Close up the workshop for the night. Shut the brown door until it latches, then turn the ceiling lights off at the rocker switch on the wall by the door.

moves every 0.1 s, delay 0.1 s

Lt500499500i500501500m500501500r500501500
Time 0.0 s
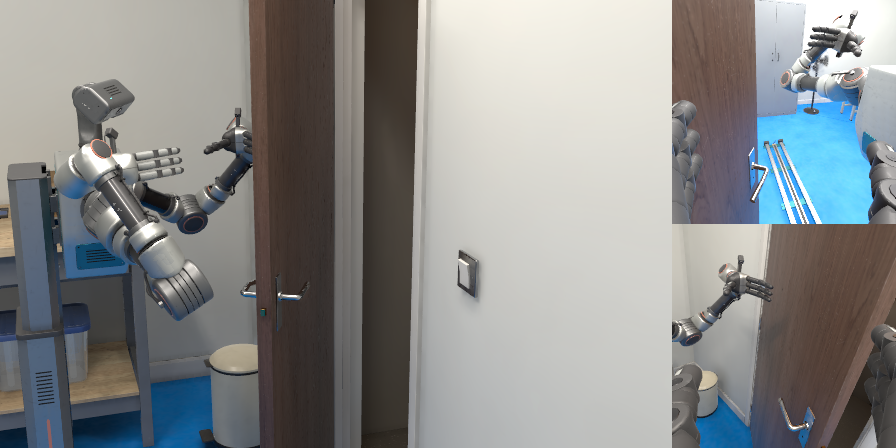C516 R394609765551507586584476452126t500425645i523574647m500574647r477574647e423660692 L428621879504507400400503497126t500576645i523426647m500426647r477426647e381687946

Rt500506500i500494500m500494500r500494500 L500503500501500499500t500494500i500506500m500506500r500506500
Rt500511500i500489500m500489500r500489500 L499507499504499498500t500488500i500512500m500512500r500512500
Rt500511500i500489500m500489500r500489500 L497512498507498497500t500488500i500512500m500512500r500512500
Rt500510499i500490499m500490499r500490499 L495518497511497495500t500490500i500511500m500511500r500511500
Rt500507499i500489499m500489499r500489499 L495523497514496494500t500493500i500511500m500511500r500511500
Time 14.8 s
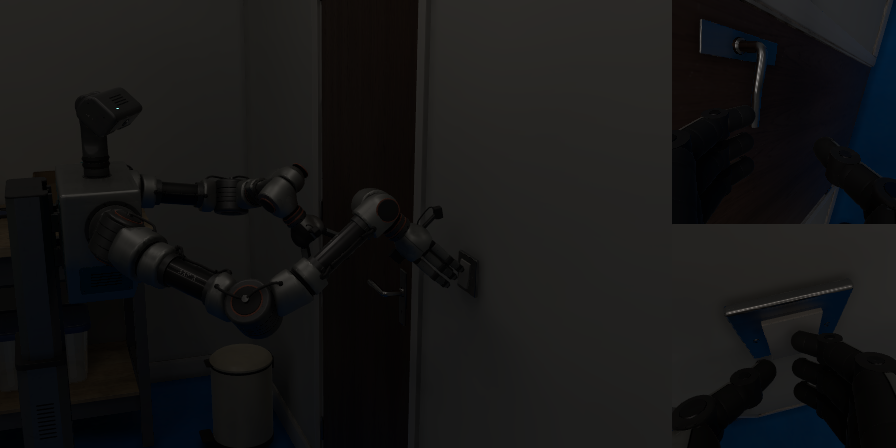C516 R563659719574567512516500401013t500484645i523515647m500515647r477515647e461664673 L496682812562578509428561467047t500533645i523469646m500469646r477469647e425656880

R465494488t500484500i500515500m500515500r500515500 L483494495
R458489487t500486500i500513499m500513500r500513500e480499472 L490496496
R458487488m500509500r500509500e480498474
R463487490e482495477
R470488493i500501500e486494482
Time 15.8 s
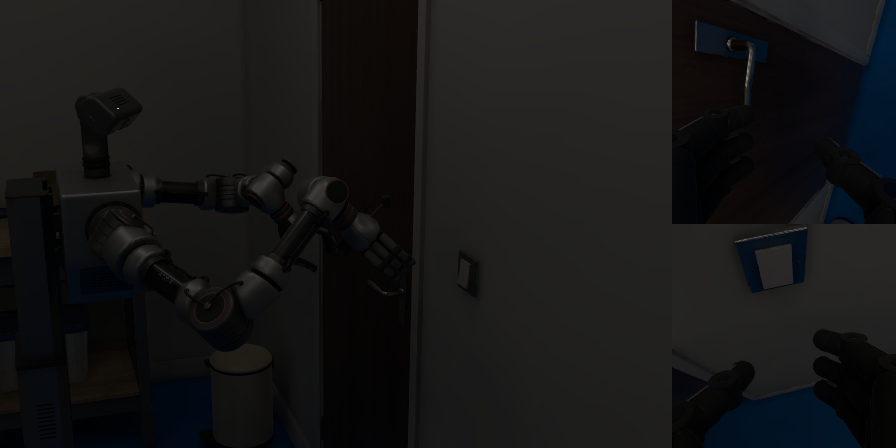C516 R536651711574567512516500401045t500468645i523531646m500531647r477531647e448662655 L491680810562578509428561467047t500533645i523469646m500469646r477469647e425655880

hold
hold
R499500500 L500500500
R498499500
R498498501
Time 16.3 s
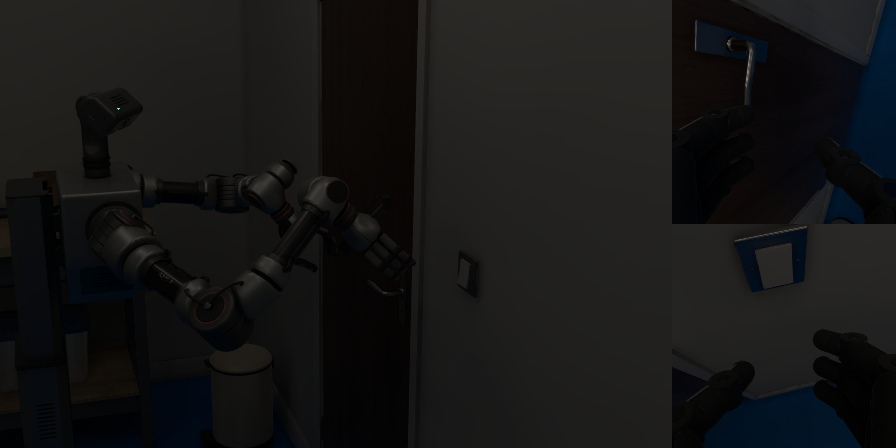C516 R536651711573567512516500401045t500468645i523531646m500531647r477531647e448662655 L492680810562578509428561467047t500533645i523469646m500469646r477469647e425655880

R498498501
hold
R499500500
hold
hold
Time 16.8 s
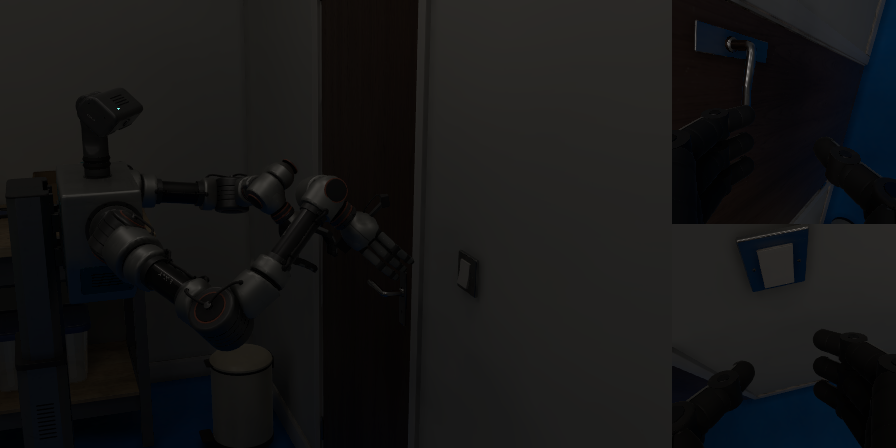C516 R535650711573567512516500401045t500468645i523531646m500531647r477531647e448661655 L492680810562578509428561467047t500533645i523469646m500469646r477469647e425655880

hold
hold
hold
hold
hold
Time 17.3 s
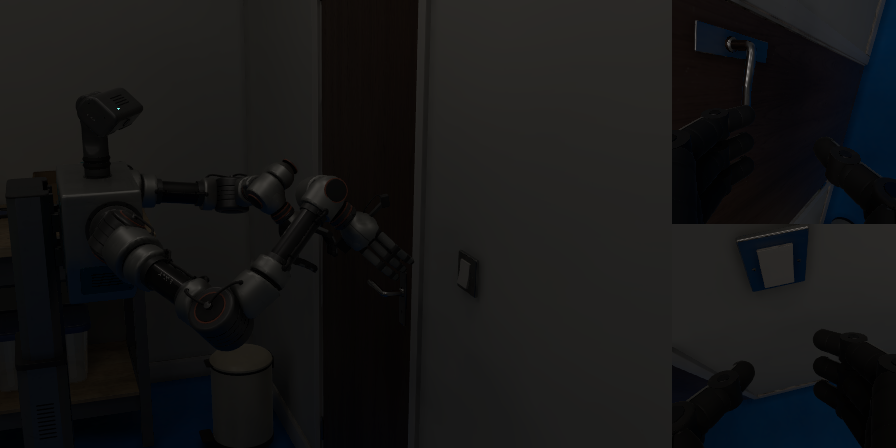C516 R535650711573567512516500401045t500468645i523531646m500531647r477531647e448661655 L492680810562578509428561467047t500533645i523469646m500469646r477469647e425655880

done
